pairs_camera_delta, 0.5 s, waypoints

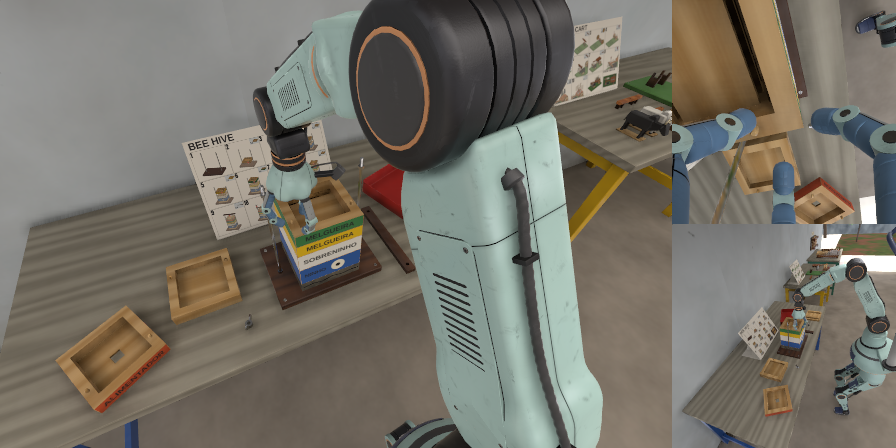R -84 -9 690, -1 68 73, -34 69 -64, 48, tips 0 -32 146, 28 15 146, -28 15 146. Base. Camera 1521, 0 -68 -74

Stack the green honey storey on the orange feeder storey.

position x=+4 y=+31 z=+33 rotation rx=+0.5 ry=+0.4 rz=-0.3 thumb thumb_x=+0 thumb_y=-1 thumb_z=+0 index index_x=+0 index_y=+1 index_z=+0 middle middle_x=+0 middle_y=+0 middle_z=-1 | base forward=+0 left=+0 turn_left=+0.0
